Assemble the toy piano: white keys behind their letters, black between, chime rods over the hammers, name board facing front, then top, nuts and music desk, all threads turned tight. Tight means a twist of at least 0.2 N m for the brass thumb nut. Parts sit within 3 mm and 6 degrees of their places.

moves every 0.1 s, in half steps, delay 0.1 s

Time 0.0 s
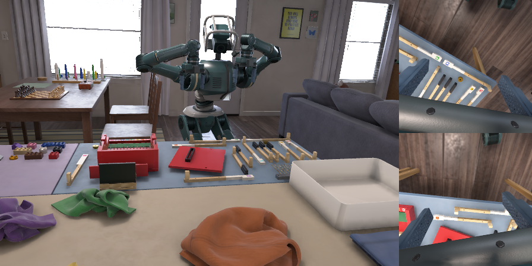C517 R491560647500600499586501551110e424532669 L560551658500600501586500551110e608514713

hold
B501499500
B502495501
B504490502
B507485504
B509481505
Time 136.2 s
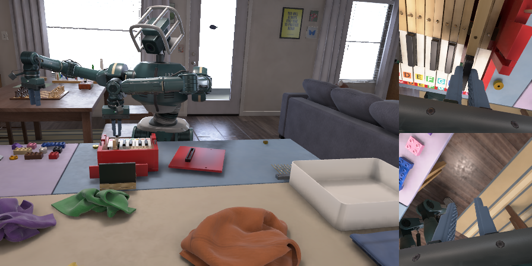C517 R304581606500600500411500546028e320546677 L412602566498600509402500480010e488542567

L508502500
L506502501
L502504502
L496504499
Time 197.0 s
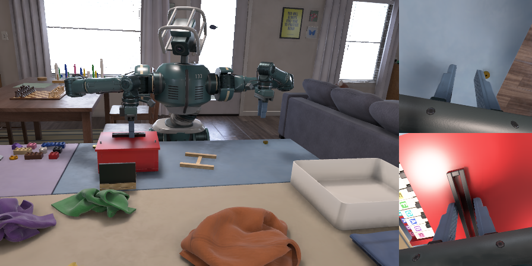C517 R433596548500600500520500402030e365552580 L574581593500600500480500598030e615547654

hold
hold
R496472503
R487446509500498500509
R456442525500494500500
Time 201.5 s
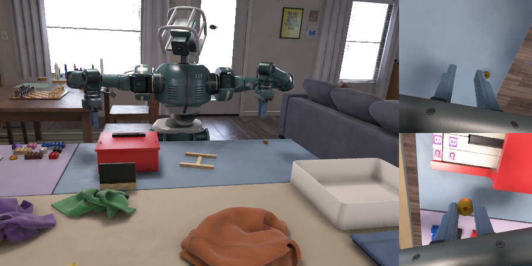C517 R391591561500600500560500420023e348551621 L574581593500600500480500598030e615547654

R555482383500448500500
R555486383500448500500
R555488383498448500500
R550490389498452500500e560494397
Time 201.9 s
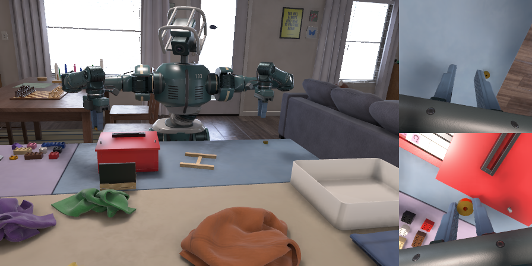C517 R403587537500600501585501448023e357551593 L574581593500600500480500598030e615547654

R540498411498462500500e550494423
R527502438498472500500e536494452
R514504467
hold
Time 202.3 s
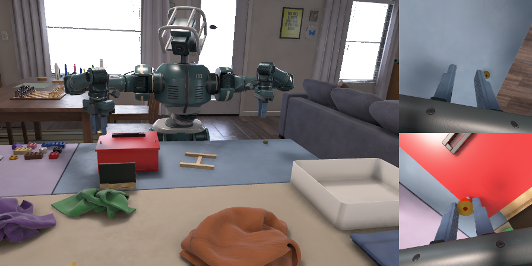C517 R409587523500600501594501467023e365550581 L574581593500600500480500598030e615547654

hold
hold
hold
R498510500500500498500
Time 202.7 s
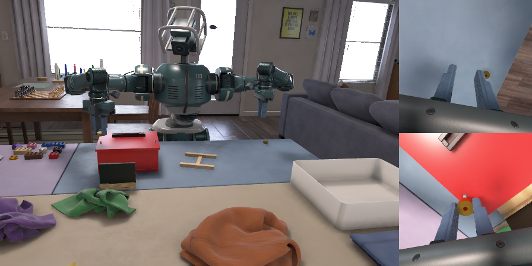C517 R409587522499600500594501467023e365550581 L574581593500600500480500598030e615547654

R496516501
R496518501
R500516498
R500518500
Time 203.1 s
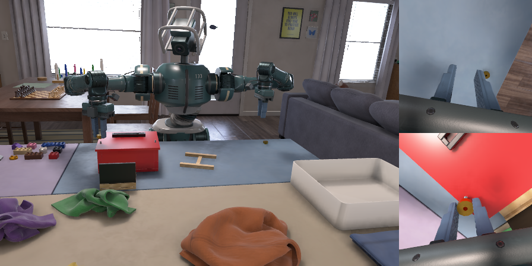C517 R408590522500600500594500467023e364551582 L574581593500600500480500598030e615547654

R500518500
R500516500
R500514500
hold
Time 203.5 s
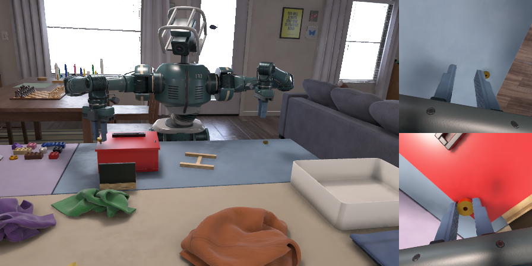C517 R409594523500600500594500467024e364552582 L574581593500600500480500598030e615547654

R500504498
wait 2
R498504498500546500500
R498504498500592500500
R498504498500614502500
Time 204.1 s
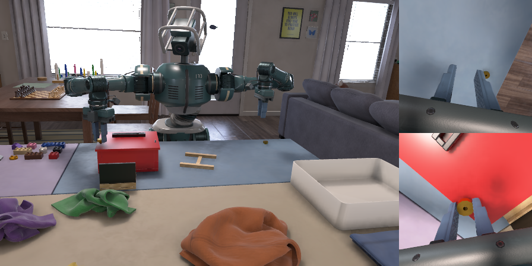C517 R409594523501600500586500449023e364553582 L574581593500600500480500598030e615547654

R498504498500616502500
R498504498500616500500
R500504498500616500500
R500504498500616502500e498496500
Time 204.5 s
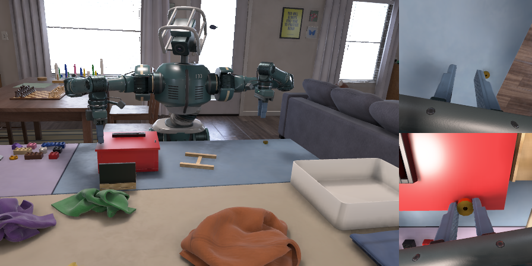C517 R409594523501600500522500402023e364553582 L575581593500600500480500598030e615547654

R500504498500618502500
R500504498500618502500
R500504498500618500500
R500504498500618500500
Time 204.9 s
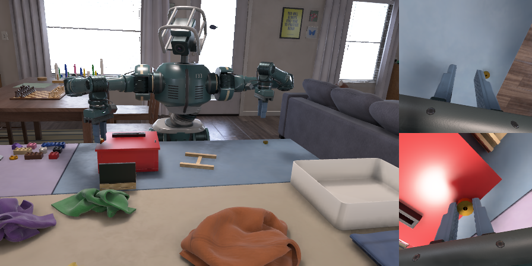C517 R409594523500600500434500425023e364553582 L574581593500600500480500598030e615546654

R500504498500616500500
R500504498500616500500e500496498
R500504498500618500500
R500504498500618500500
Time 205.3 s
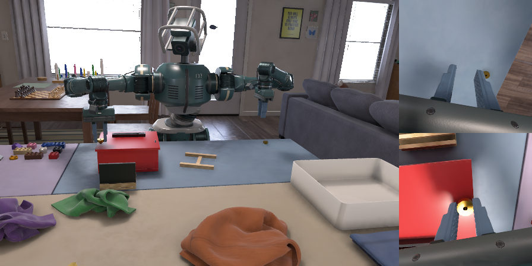C517 R409594523500600500400500497023e363552582 L574581593500600500480500598030e615546654

R500504498502618500500
R500504498502616500500
R500504498502616500500
R500504498500618502500e500496498
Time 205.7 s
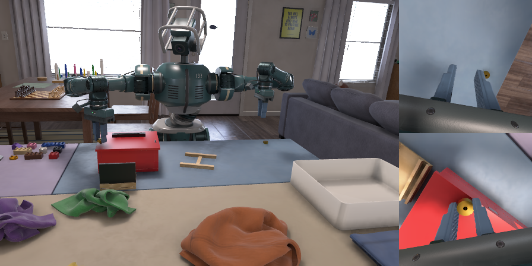C517 R409594523501600500423501564023e364553582 L574581593500600500480500598030e615546654

R500504498500618502500
R500504498500616500500
R500502498502616500500
R498502498502616500500
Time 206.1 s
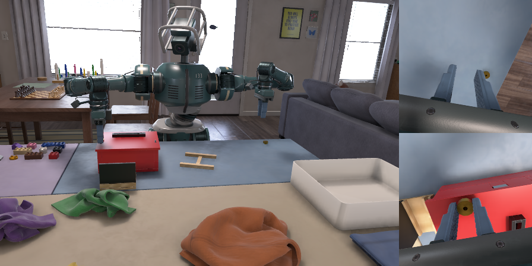C517 R409594523500600499495501600023e364553582 L574581593500600500480500598030e615546654

R498502498500610500500
R498502498500572502500
hold
R500502498500506500500
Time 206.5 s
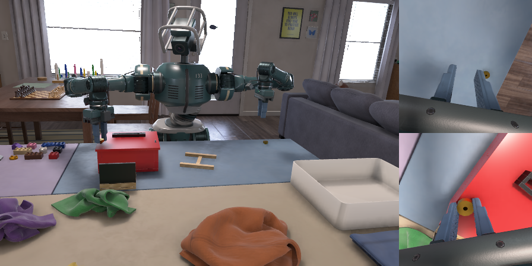C517 R409594523500600500554500584023e364553582 L574581593500600500480500598030e615546654

hold
hold
R500500500
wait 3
R500502498500450500510
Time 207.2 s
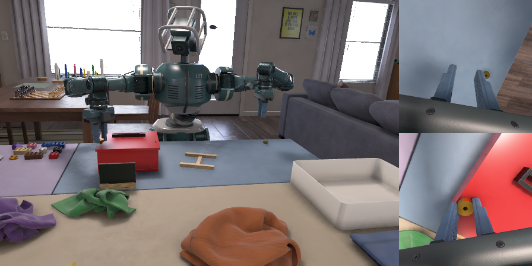C517 R409594523500600500555500584023e364553582 L574581593500600500480500598030e615546654

R498502498500402500500
R498502498500378500500
R498502498500376500500
R498502498500376500500
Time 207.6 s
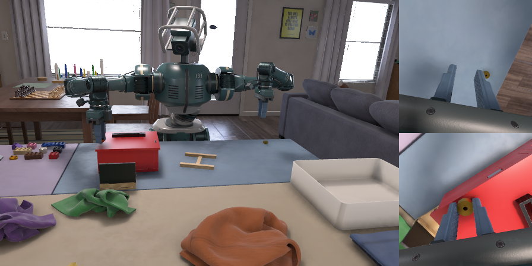C517 R409594523500600500481500598023e364553582 L575581593500600500480500598030e615546654

R498502498500378500500
R500502500500376500500e498494500
R500500500500376498500
R500500500500376498500
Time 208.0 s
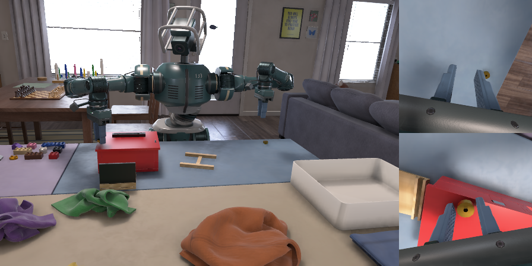C517 R409594523500600500412500548033e364553582 L574581593500600500480500598030e615546654

R500500500500378500500
R500500500500376500500
R500500500500376500500
R500500500500376500500
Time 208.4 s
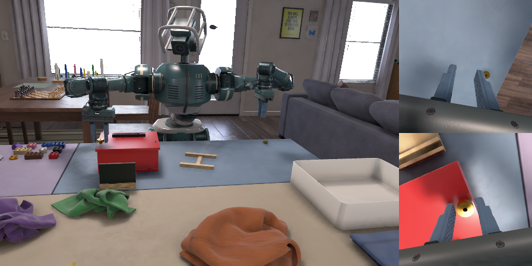C517 R409594523500600500404500473033e364554582 L574581593500600500480500598030e615546654

R500500500500378500500
R500500500500378498500e498492500
R500500500500378498500
R500500500500378500500
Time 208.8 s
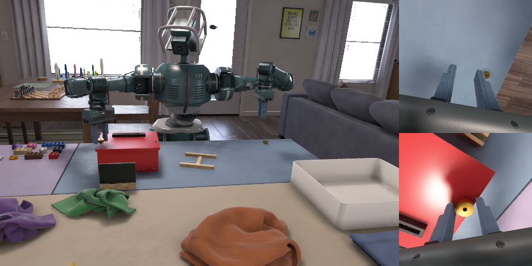C517 R409594523500600500460500408033e364553582 L574581593500600500480500598030e615546654

R500500500500378500500
R500500500500378500500
R500500500500378500500
R500500500500376500500
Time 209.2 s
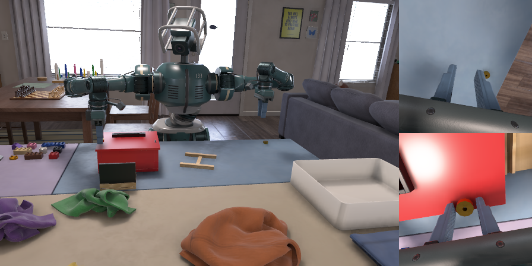C517 R409594523500600500545500411033e364553582 L574581593500600500480500598030e615546654

R500500500500376500500
R500500500500378500500
R500500500502378500500e500492498
R500500500502378500500
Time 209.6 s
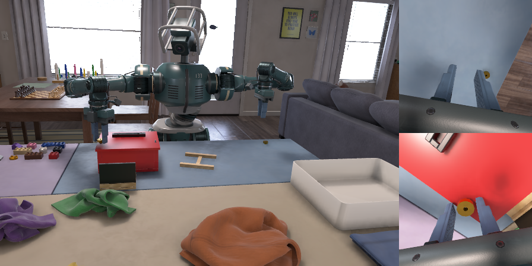C517 R409594523500600500597500478033e364553582 L574581593500600500480500598030e615546654

R500500500500392498467
R500502500500476500500
R500500500500564500500
R498500500500612502500
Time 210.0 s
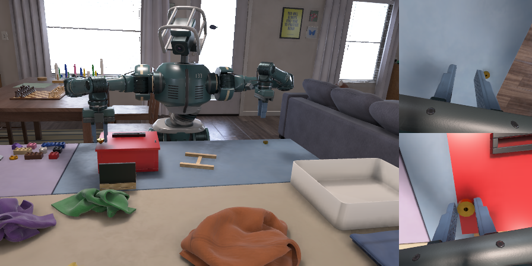C517 R409594523500600500598500520024e364553582 L574581593500600500480500598030e615546654

R498500500500622500500
R500500500500622500500
R500500498500624502500
R500500498500624502500
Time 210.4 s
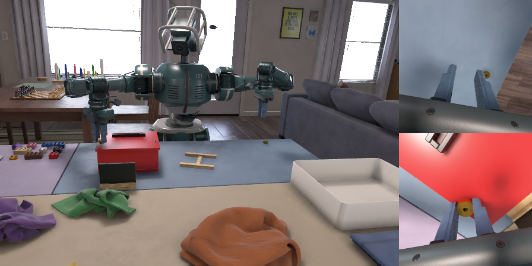C517 R409595523500600500579500439023e364554582 L574581593500600500480500598030e615546654

R500500500500624502500e498492500
R498500500500622502500
R498500500500622502500
R500500500500622502500
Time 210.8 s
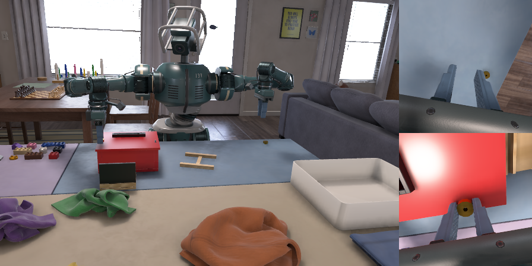C517 R409595523500600500503500400023e364553582 L574581593500600500480500598030e615546654

R500500498500622502500
R500500498500622500500
R500500498500624500500
R500500498500624502500
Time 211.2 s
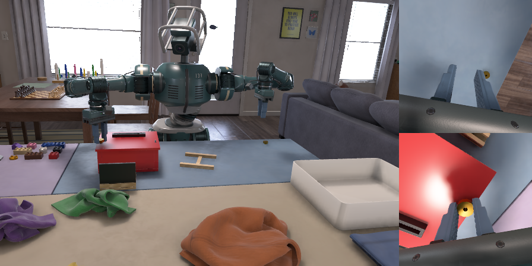C517 R409595523500600500425500434023e364554582 L574581593500600500480500598030e615546654

R500500498500624502500
R500500498500624502500e498494500
R500500498500624502500
R498500498500622502500
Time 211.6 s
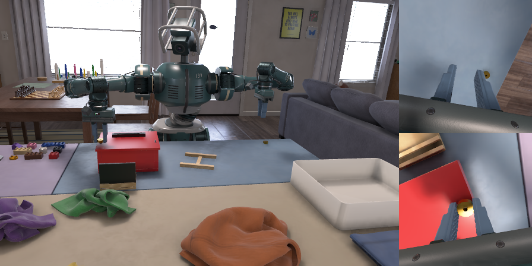C517 R409595523500600501401500517023e364553582 L574581593500600500480500598030e615546654

R498500498500622502500
R500500498498624502500
R500500498500622502500
R500500498500622502500
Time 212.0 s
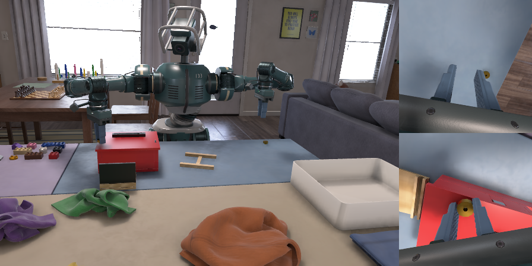C517 R409595523501600500450500587023e364554582 L574581593500600500480500598030e615546654

R498500498500622502500
R498500498500624502500e498492500
R498500498500616502500
R498500498500574502500
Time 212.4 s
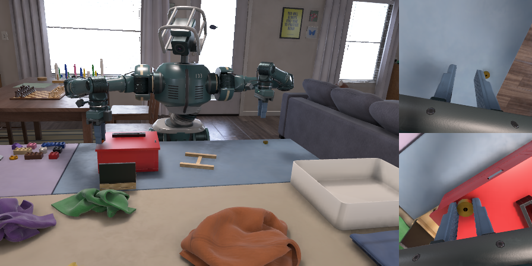C517 R409595523500600500534500594023e364553582 L574581593500600500480500598030e615546654

R500500498500530500500
hold
hold
R498500498500450500510
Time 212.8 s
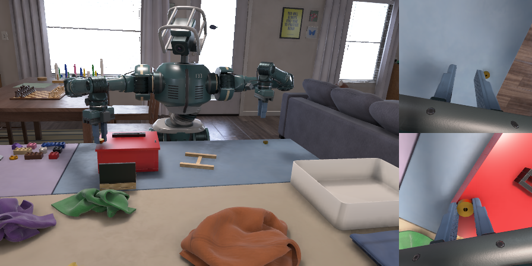C517 R409595523500600500555500584023e364553582 L574581593500600500480500598030e615546654

R500500498500402500500
R500500500500378500500
R500500502500376500500
R500500500500378500500
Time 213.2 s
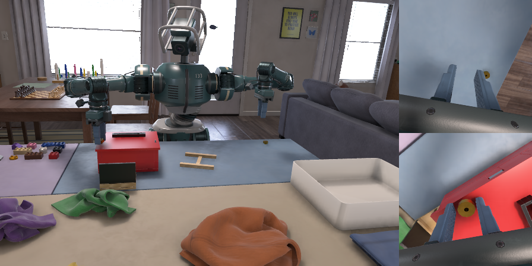C517 R409595523500600500492500600033e364554582 L574581593500600500480500598030e615546654

R500500500500376500500
R500500500500376500500
R500500500500376500500e498492500
R500500500500378498500
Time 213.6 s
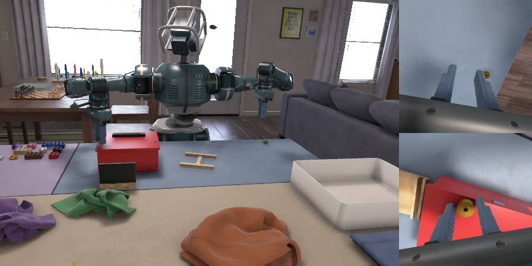C517 R409595523500600500418500557033e364553582 L574581593500600500480500598030e615546654

R500500500500378498500
R500502500500378500500
R500500500500378500500
R500500500500376500500
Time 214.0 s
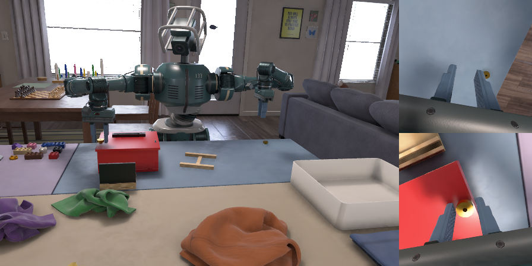C517 R409595523500600500404500473033e364553582 L574581593500600500480500598030e615546654

R500500500500376500500
R500500500500378500500
R500500500500378500500
R500500500500376500500e498492500
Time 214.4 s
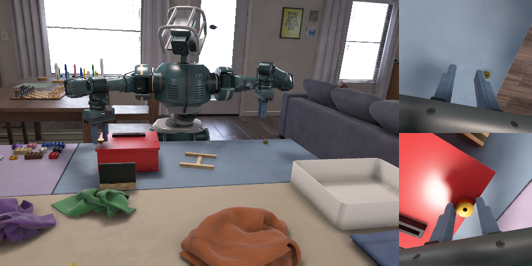C517 R409595523500600500459500409033e364554582 L574581593500600500480500598030e615546654

R500500500502376500500
R500498500502378500500
R500500500500378498500
R500500500500378498500
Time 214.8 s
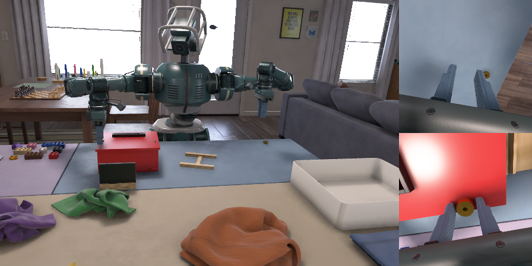C517 R409595523500600500545500411033e364553582 L574581593500600500480500598030e615546654

R500500500500378500500
R502500500500376500500
R500500500500376500500
R500500500500378500500
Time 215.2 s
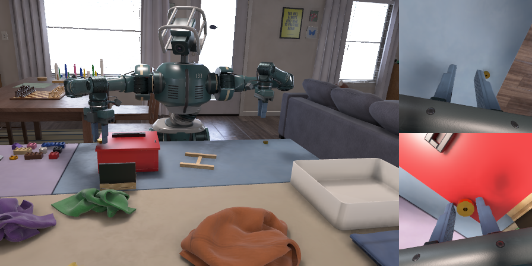C517 R409595523500600500598500478033e364554582 L574581593500600500480500598030e615546654

R500500500500394500467e498492500
R500500500500474500500
R500500500500564500500
R500500498500612500500
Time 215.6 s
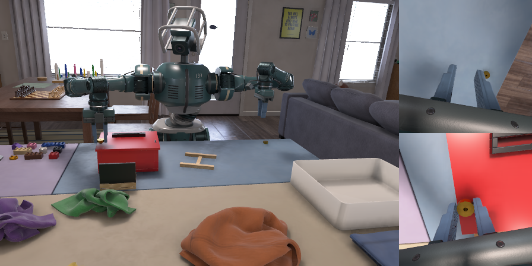C517 R409595523500600500598500521024e364553582 L574581593500600500480500598030e615546654

R500502498500622500500
R500502500500622500500
R500502500500624500500
R500502500500622502500
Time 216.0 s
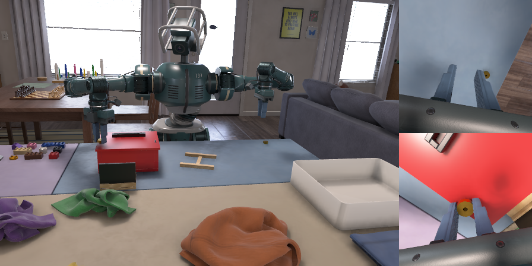C517 R409595523500600500571500430023e364553582 L574581593500600500480500598030e615546654

R500502498500622502500
R500502498500622500500e498494500
R500502498500624500500
R500502498500624500500
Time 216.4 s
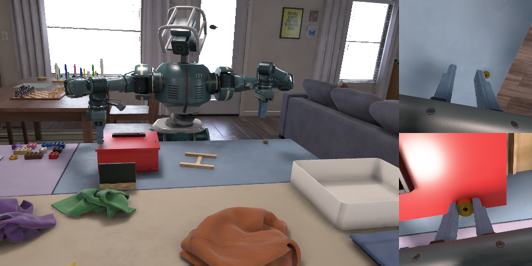C517 R409595523500600500503500400023e364553582 L574581594500600500480500598030e615546654

R500502498500622500500
R500502498500624502500
R500502498500624502500
R500502498500622502500
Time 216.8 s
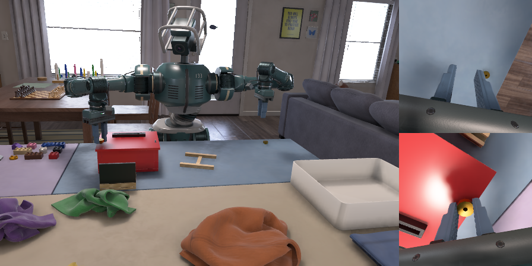C517 R409595523500600500425500434023e364554582 L574581593500600500480500598030e615546654

R500502498500622500500
R500502498500624502500
R500502498500624502500e498492500
R500502498498624502500
